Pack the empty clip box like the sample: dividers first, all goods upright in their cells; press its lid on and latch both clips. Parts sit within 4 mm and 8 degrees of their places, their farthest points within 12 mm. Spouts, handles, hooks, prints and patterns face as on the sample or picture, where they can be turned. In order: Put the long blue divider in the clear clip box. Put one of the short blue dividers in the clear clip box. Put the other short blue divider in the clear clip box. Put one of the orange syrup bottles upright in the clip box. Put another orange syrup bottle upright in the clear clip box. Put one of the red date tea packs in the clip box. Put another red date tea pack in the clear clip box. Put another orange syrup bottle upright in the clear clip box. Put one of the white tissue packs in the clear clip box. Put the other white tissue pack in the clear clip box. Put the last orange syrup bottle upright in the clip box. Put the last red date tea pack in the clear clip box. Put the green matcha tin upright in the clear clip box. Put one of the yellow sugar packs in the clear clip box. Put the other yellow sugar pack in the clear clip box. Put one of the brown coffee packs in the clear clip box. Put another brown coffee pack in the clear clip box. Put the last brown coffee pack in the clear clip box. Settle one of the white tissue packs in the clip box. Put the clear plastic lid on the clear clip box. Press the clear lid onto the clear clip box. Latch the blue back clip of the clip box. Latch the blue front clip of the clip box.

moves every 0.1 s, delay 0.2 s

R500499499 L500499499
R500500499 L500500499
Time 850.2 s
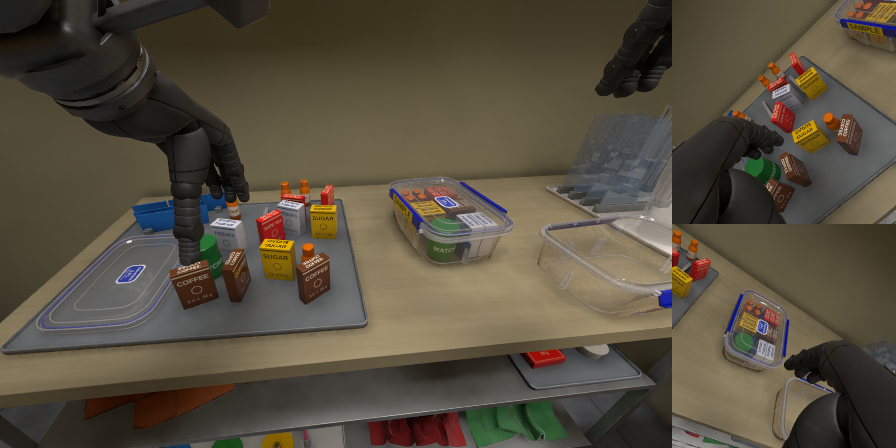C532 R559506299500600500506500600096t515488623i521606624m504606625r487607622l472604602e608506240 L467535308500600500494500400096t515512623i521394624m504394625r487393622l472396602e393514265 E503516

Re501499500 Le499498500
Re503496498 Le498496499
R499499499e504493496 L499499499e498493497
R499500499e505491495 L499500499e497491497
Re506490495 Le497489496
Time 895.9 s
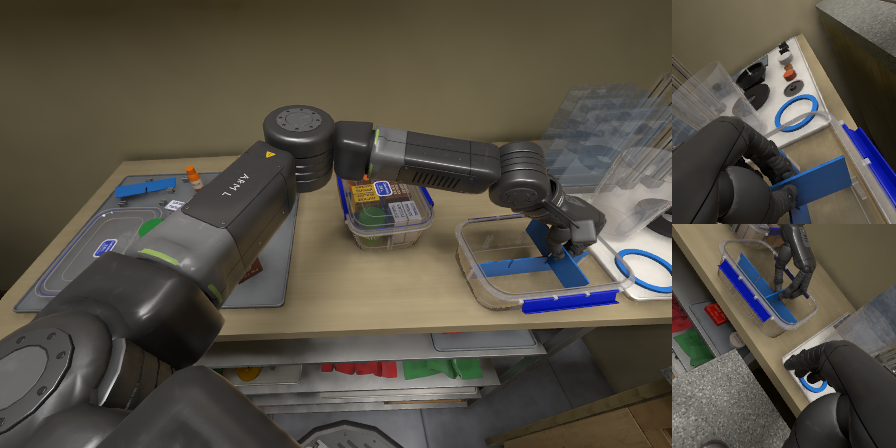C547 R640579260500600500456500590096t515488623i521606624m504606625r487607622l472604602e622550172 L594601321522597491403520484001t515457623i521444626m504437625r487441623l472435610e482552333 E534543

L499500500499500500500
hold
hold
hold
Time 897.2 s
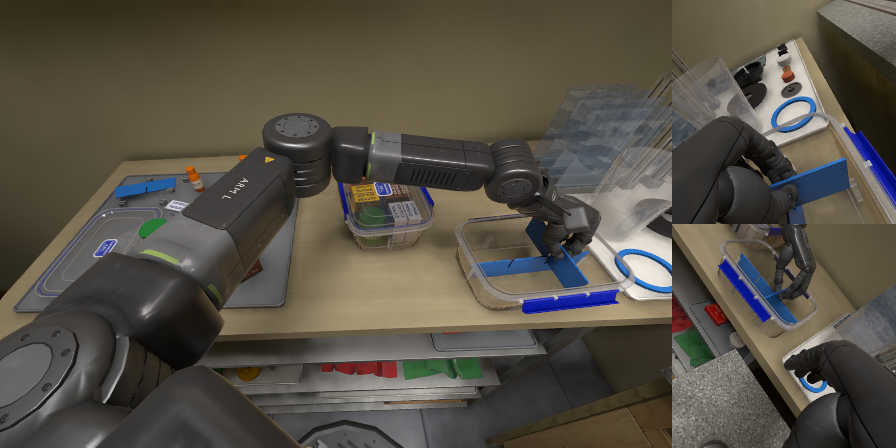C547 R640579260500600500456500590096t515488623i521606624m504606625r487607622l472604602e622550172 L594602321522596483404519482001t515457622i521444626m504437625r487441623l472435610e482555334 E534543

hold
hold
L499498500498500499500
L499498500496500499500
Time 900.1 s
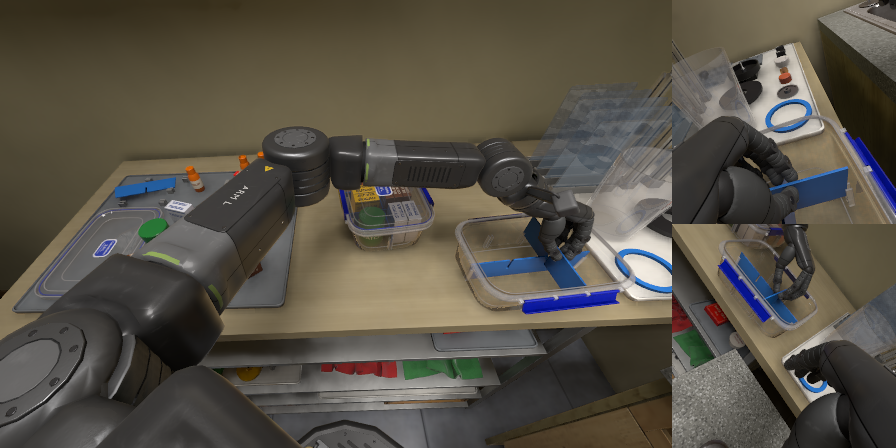C547 R640579260500600500456500590096t515488623i521606624m504606625r487607622l472604602e622550172 L594600321524593470404518480007t515460622i521441625m504435625r487438623l472432610e481557334 E534543

L506490503516503505500t500505501m500503500r500499499l500503500
L509495504519504507500t500506501m500503500
L509499504520504507500t500505501
L507501504517503506500r500501500
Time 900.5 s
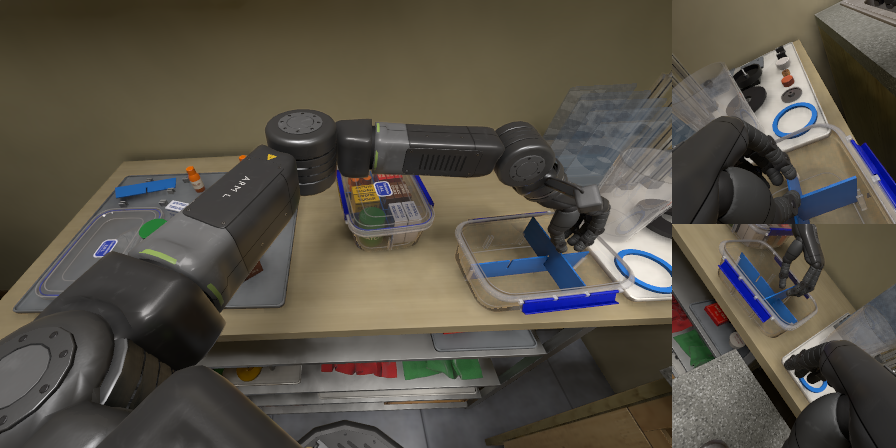C547 R640579260500600500456500590096t515488623i521606624m504606625r487607622l472604602e622550172 L596597323517597486402515486013t515465623i521438625m504437625r487436622l472434610e486551332 E534543

L503506503511501503500
L500509501
L498511500t500501500
L497512500
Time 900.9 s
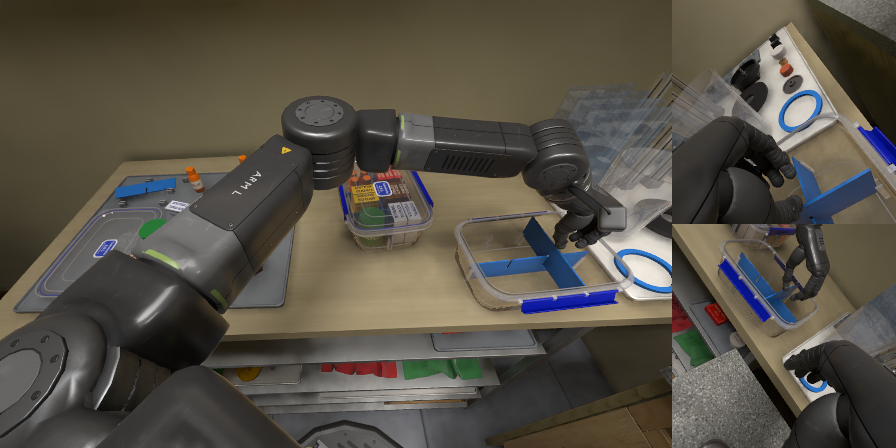C547 R640579260500600500456500590096t515488623i521606624m504606625r487607622l472604602e622550172 L598599325512599502401512491014t515467624i521437625m504438625r487437622l472434610e490547330 E534543

L498513501t499503501
Lt499505502
hold
Lt498507502
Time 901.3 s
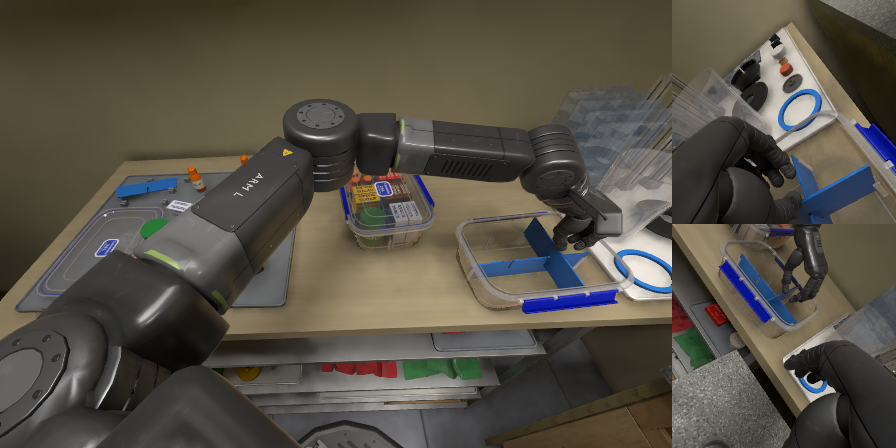C547 R640579260500600500456500590096t515488623i521606624m504606625r487607622l472604602e623550173 L599599325513599502401513491012t516465623i521437625m504438625r487437622l472434610e491548330 E534543

Lt498508502
L499509502
L499505502t498509503
L498501504t498509503
L498496506t498509503
L497495513e498497501
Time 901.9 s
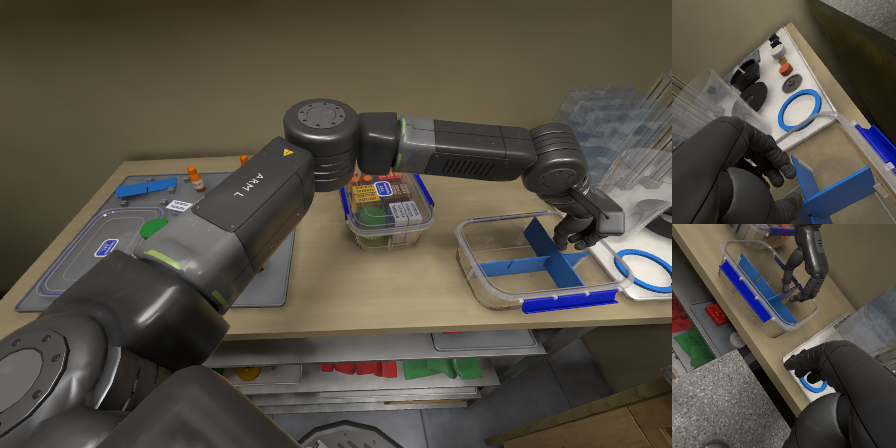C547 R640579260500600500456500590096t515488623i521606624m504606625r487607622l472604602e623550172 L599599325512599502401512491015t515467624i521437625m504438625r487437622l472434610e491548330 E534543

L496496520
L496497522t500497499
L497499517t501495498
L498501510t501495498
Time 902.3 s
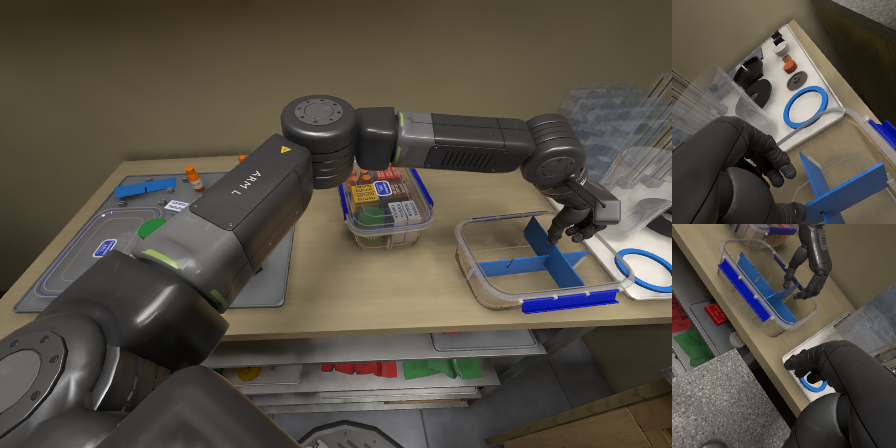C547 R640579260500600500456500590096t515488623i521606624m504606625r487607622l472604602e622550172 L598597330512599502401512491022t514475626i521437625m504438625r487437622l472434610e489547330 E534543

L498503505
L499503502
L498502501
L498501501
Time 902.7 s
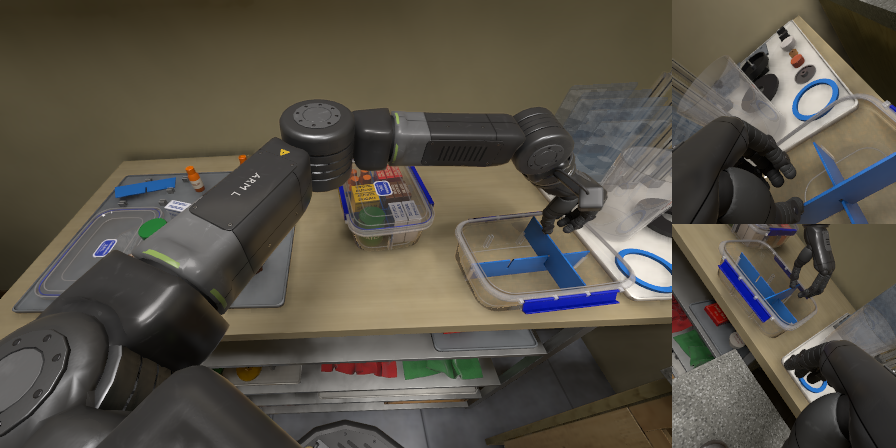C547 R640579260500600500456500590096t515488623i521606624m504606625r487607622l472604602e622550172 L598598334512599502401512491017t515469624i521437625m504438625r487437622l472434610e489549330 E534543

Lt501499500
L499500500
hold
hold
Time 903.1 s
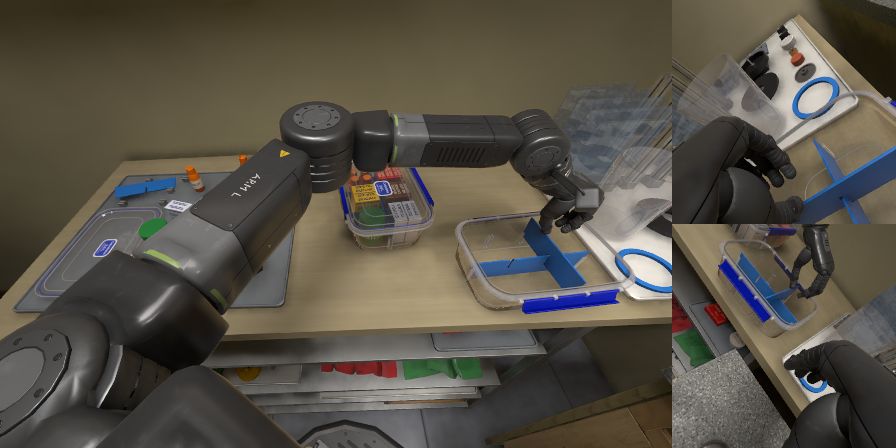C547 R640579260500600500456500590096t515488623i521606624m504606625r487607622l472604602e622550172 L597599334512599502401512491016t515468624i521437625m504438625r487437622l472434610e489549330 E534543

hold
hold
Lt500501500
hold
L499496500
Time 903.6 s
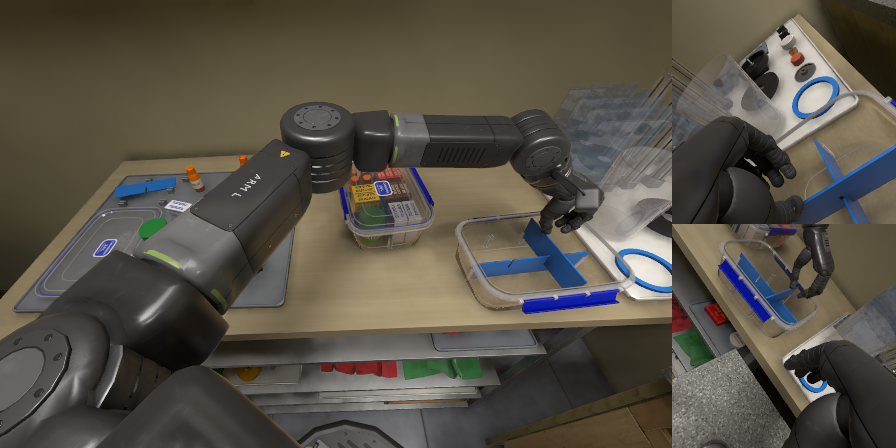C547 R640579260500600500456500590096t515488623i521606624m504606625r487607622l472604602e622550172 L598599334512599502401512491016t515468624i521437625m504438625r487437622l472434610e489549330 E534543

L499493498
L499493492
L500496485
L500500479
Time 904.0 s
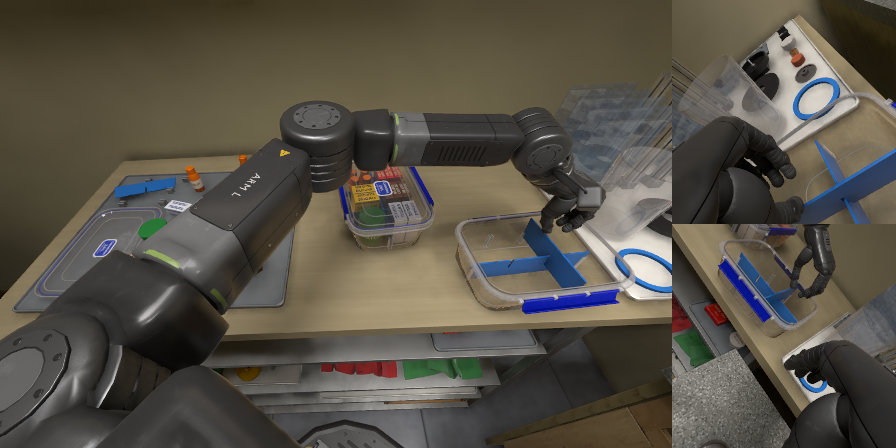C547 R640579260500600500456500590096t515488623i521606624m504606625r487607622l472604602e622550172 L598597333512599502401512491017t515469624i521437625m504438625r487437622l472434610e489548330 E534543

L501502477
L500506483
L500509492e503501498
L499511498
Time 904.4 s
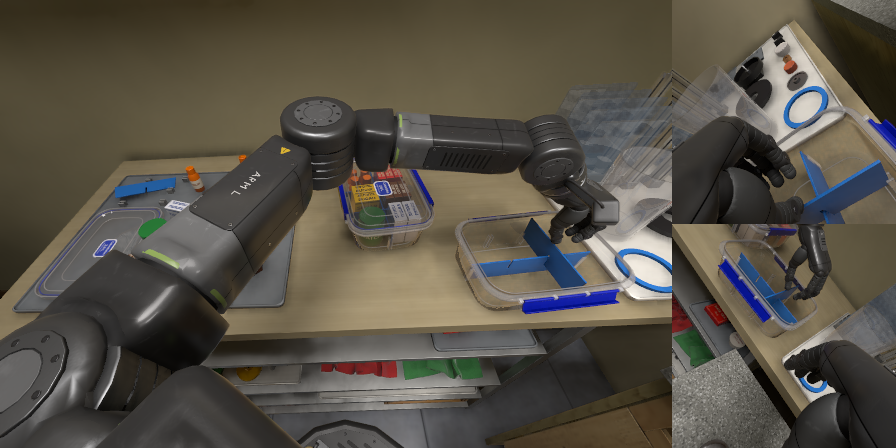C547 R640579260500600500456500590096t515488623i521606624m504606625r487607622l472604602e622550172 L598598326512599502401512491017t515469624i521437625m504438625r487437622l472434610e490548330 E534543

L498512499
hold
hold
hold
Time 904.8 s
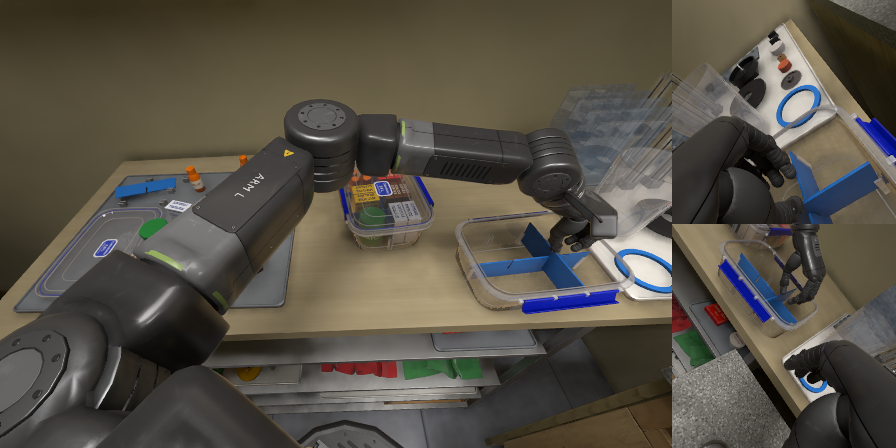C547 R640579260500600500456500590096t515488623i521606624m504606625r487607622l472604602e622550172 L598602325512599502401512491016t515468624i521437625m504438625r487437622l472434610e490549329 E534543

hold
L499501499t500501501
L499503499
L499506499
L499508499
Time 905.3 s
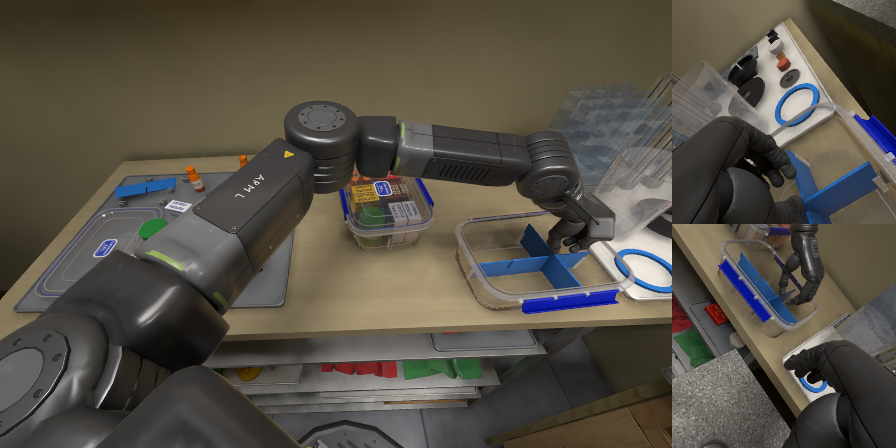C547 R640579260500600500456500590096t515488623i521606624m504606625r487607622l472604602e622550172 L598603325512599502401512491016t515468624i521437625m504438625r487437622l472434610e491549329 E534543

L498508499
L498507500
L498505500t501501500
hold
